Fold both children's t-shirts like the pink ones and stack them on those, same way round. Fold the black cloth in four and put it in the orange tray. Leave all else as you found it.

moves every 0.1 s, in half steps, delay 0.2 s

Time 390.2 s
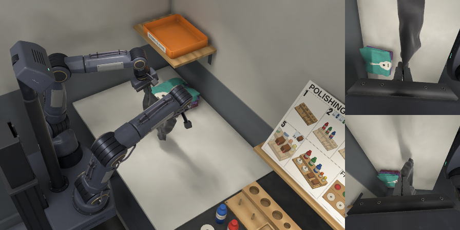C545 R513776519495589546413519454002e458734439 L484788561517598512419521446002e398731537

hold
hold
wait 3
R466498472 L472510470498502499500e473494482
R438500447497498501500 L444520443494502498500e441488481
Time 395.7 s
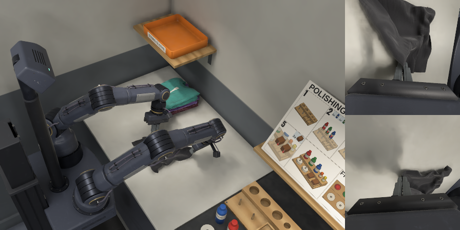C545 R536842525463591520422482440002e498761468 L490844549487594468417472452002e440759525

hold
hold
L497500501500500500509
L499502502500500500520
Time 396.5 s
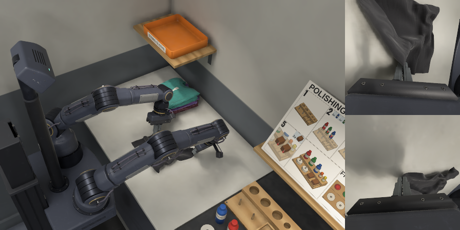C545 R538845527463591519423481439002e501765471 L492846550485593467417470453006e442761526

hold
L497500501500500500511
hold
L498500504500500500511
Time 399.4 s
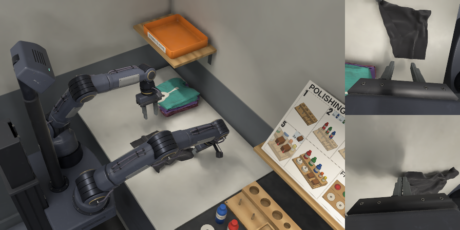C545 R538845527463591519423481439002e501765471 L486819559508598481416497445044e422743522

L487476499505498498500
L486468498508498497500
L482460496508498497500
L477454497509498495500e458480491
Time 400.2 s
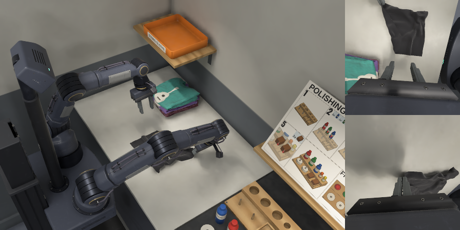C545 R538845527463591519423481439002e501765471 L481807559514599490418506443044e410738518

L454442502510494491500e427478503
L450444504508494491500e422480510
L448450508508492492500e420484518
L447456512506492492500e419486526
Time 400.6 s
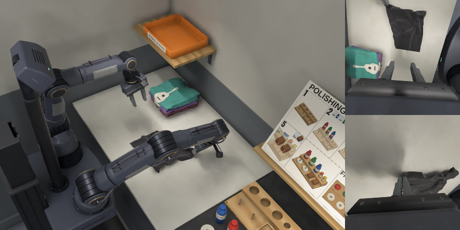C545 R538845527462591519423481439002e501765471 L472795559520598498421515441044e395733517

L448464514503492493500e421488536
L446470518503494493500e422490545
L450480520502494494500e427494553
L458490521500494496500e437498560
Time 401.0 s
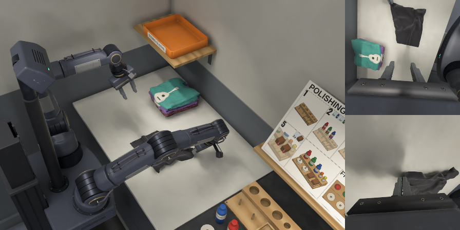C545 R538845527462591519423481439002e501765471 L462786561526596503425522437044e377730523

L467500521497496497500e447502566
L475506517494498498500e455504574
L485512513493498497500e467506577
L496518509491498496500e478508580
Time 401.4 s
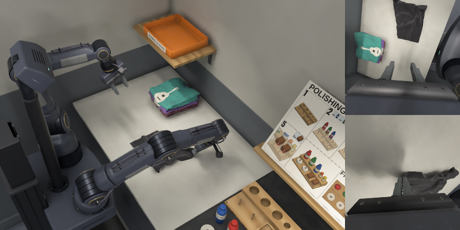C545 R538845527463591519423481439002e501765471 L453783566530595504429525434044e362729535

L505524504490500498500e491510581
L514528497489502500500e504512580
L519532491490502502500e516512574
L524538484489504504500
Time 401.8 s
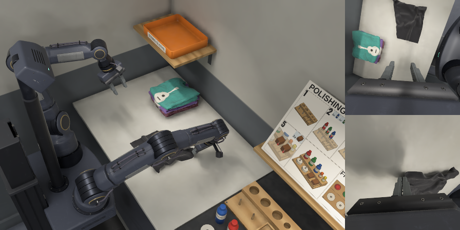C545 R538845527463591519423481439002e501765471 L452787568532595498430522432044e357731551

L524542480491504505500
L525548474494504508500e545508552
L526552470496504509500e553506543
L527556464500506511500e561506535
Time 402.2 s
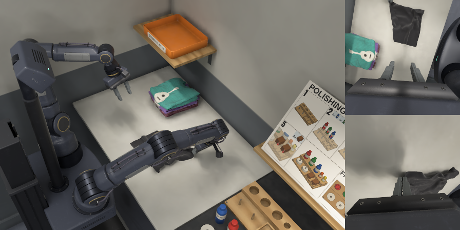C545 R538845527463591519423481439002e501765471 L457795565529595491428515432044e362734566

L522556464502506512500e563506525
L519554462504506511500e561506516
L517552461504508511500e562504507
L514550463506508511500e561504500
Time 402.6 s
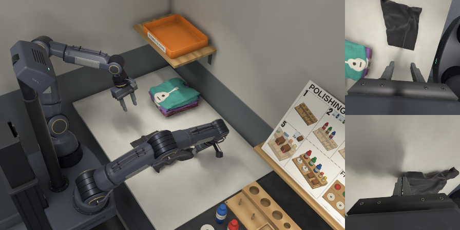C545 R538845527463591519423481439002e501765471 L463807559521597489425509435044e374735574

L510546467507506509500e556502496
L505544467509506508500e552502492
L504540471509506508500e548502486
L503536473508506506500e544502484
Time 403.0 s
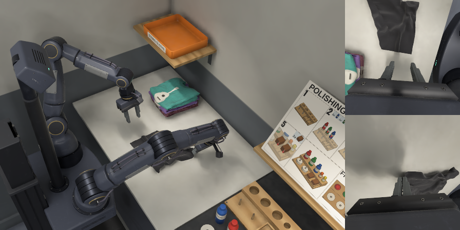C545 R538845527463591519423481439002e501765471 L466818551512599492421505439044e387736574

L503532477508504506500e538502484
L500526480507504505500e533502484
L500520485507504503500e526502485
L498516488506502502500e521500487
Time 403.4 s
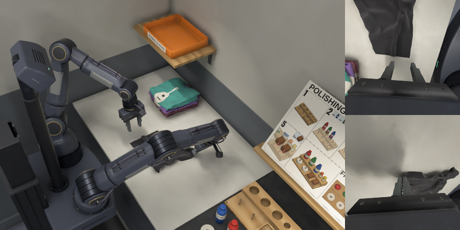C545 R538845527463591519423481439002e501765471 L467826545507600498418505443044e396736571

L497512492504502502500
L498508495
L499504497502500501500
L498500499
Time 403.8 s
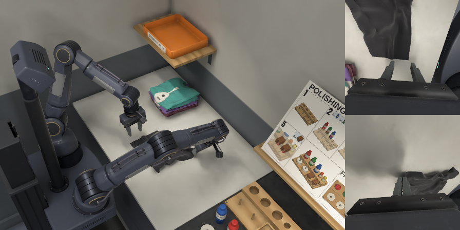C545 R538845527463591519423481439002e501765471 L468830543504600502417505445044e400736568

hold
hold
R498502499500500500508
R498504499500500500516
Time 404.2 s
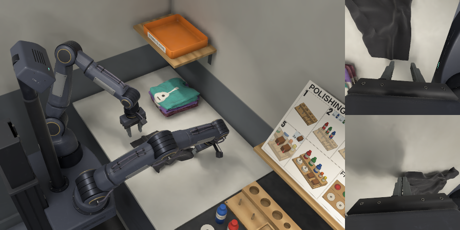C545 R538845527463591519423481439002e501765471 L468831542504600503417505445044e401736568

R500504500
R500502500500500500524
R500500500
R502498501500500500510
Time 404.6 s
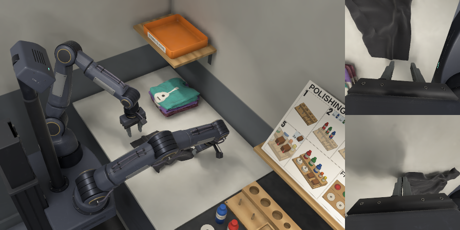C545 R538846527462591519423481439010e501766471 L468831542504600503417505445044e401736568

R504488500
R510476498
R517462496
R518454495500500500503
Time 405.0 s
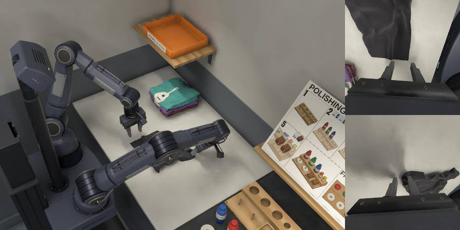C545 R539845527462591519423480439027e501766471 L468831542504600503417505445044e401736568

R515456496
R510464498
R503476499498502495500
R495486496496502489500
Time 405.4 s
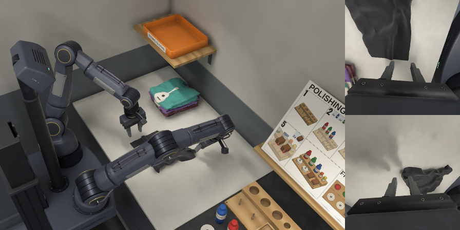C545 R543836526462591519423481439030e501766472 L468831542504600503417505445044e401736568

R487490494495502487500
R483492493495500487500
R476490490495500487500
R471490485495502487503
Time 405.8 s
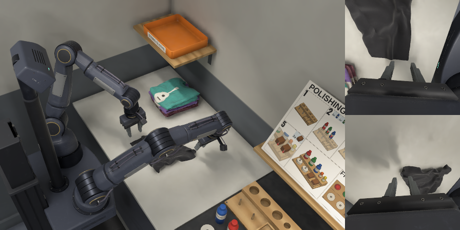C545 R542834525469594517421484441030e498762471 L468831542504600503417505445044e401736568

R466492483495502487500
R462494481495502487500
R456494481495502487500
R451494477495502487500
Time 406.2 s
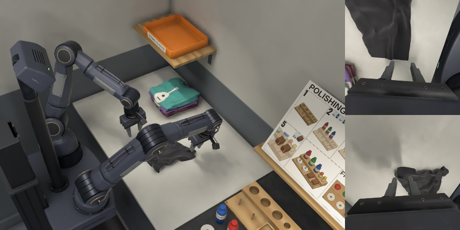C545 R536832522479597513419490442030e491753467 L468831542504600503417505445044e401736568

R445494476495500487500
R439494474495500487500
R433494473494502489500
R429494472494502489503
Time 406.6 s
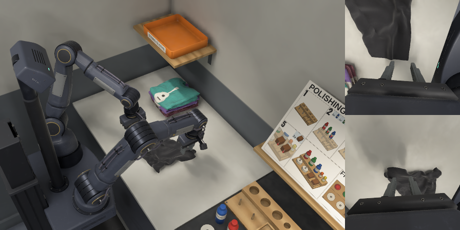C545 R524831517490599510418497443033e479742460 L468831542504600503417505445044e401736568

R422496468495502487500
R418498469495502487500
R413498469494502489500
R415498470494500489500
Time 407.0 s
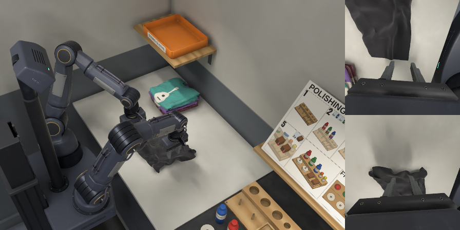C545 R510831511498600506417502445036e469737454 L468831542504600503417505445044e401736568

R446498479
R477498492
hold
hold
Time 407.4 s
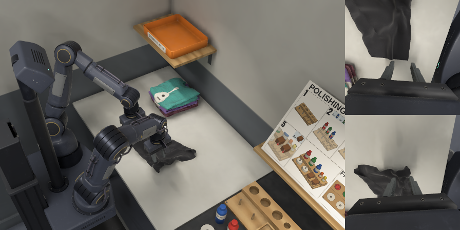C545 R496831506505600503417506445036e459733446 L468830542504600503417505445044e401736568

R493514495 L496518498500500500497
R487530490 L493536497
R485538489 L493542497
R487536490 L494538498
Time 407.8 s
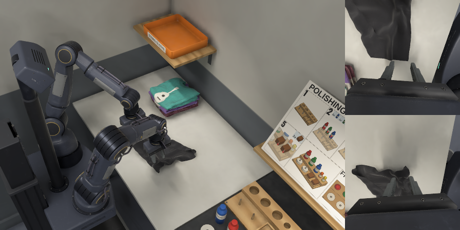C545 R496833505504600503417505445036e459733446 L467833542504600503417505445044e402736568

R490534493 L496536498501500498492
R493532495 L496532498
R496530498 L496528498
R498526499 L498526499
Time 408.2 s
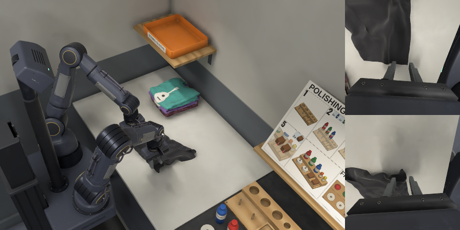C545 R493841504504600503417505445036e461733447 L467842542504600503417505445035e406738568

R497524501 L498524499
R498524499 L498522499
R498524499 L498520499
R498520499 L498516499
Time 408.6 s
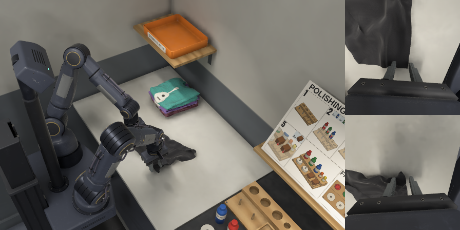C545 R493847504504600503417505445036e464734451 L467847542504600503417505445035e409739568

R498510499
hold
hold
R500500500500500500496 L500502500500500500496
R501500503500500500491 L501502503500500500490
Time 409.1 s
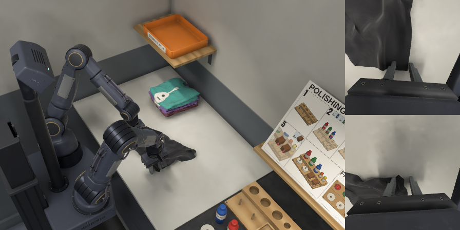C545 R493850503504600503417505445036e466735453 L466850542504600503417505445035e411740567

R503500503 L503502503
R503500503500500500485 L505502504500500500490
R504502502 L507502505501500498495
R502502501500500500495 L507502505501500498490
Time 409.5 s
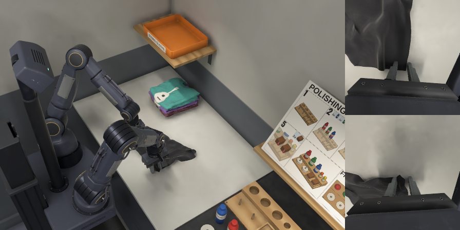C545 R494850504504600503417505445024e466735454 L467850542504600503417505445026e412740568

R502502501 L507502505
R502502501500500500495 L505502504500500500495
R502502501 L505502504
R502502501500500500496 L501502503501500498497
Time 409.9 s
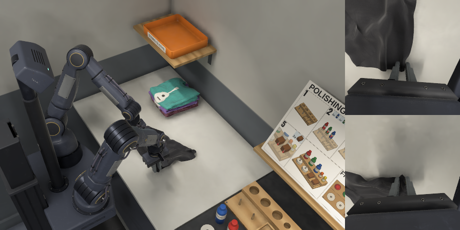C545 R495850505504600503417505445012e466735454 L468850543504600503417505445011e412741568

R503502503 L501502503
R501502503500502500495 L501502503500500500495
R501502503 L503502503
R502502501500500500500 L501502503
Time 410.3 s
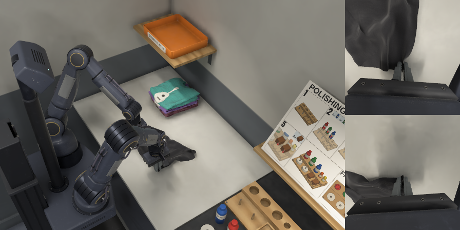C545 R495850505504600503417505445002e467735455 L469850543505600503417506445002e412741568

hold
hold
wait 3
R500490500 L500488500
R502476501 L502474501
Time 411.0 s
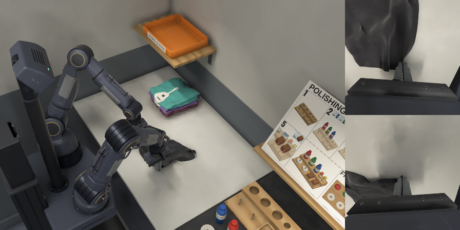C545 R496850505504600503417505445002e467735455 L470850544505600503417505445002e413741568

R504466502 L504464502
R504462502 L503464503
R506460502 L507462503
R507458503 L509460504
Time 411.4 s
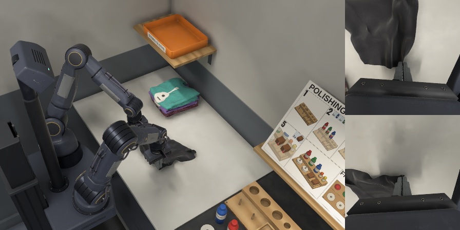C545 R497845506504600503417505445002e465735453 L470845544504600503417505445002e410740569

R511458505501500498500 L510458507503500499500
R513454506502500496500 L514454508503500497500
R516452509502500494500 L518452510502500494500
R521450511502500494500 L521450511502500494500
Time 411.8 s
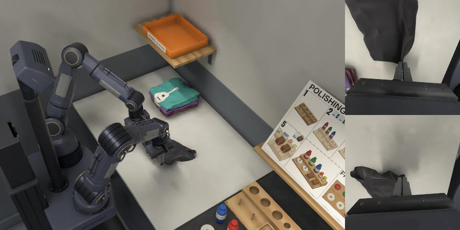C545 R499836506505600504417506445002e462734449 L473836546505600504417506445002e407739569

R526450511504500495500 L525448513502500494500
R529446513504500495500 L527446514504500495500
R529446515502500494500 L528446516504500495500
R529446515502500494500 L530448517
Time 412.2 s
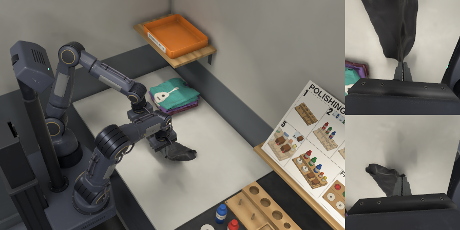C545 R504825509509599506417511445002e460733447 L478825548509599505417510445002e404738568

R530446515 L530448517502500496500
R530446515503500497500 L530446517504500495500
R529448515504500495500 L528448516505500493500
R528450512502500494500 L526450516504500495500
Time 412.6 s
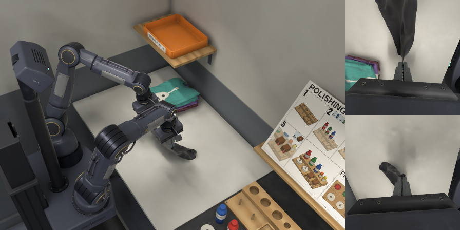C545 R511814512511599508417514445002e460733447 L485814552512599507417514445002e404737568

R525452513502500494500 L525452513502500494500
R525454513502500494500 L525454513502500494500
R523454512502500494500 L523454512
R523454512502500494500 L523454512503500497500
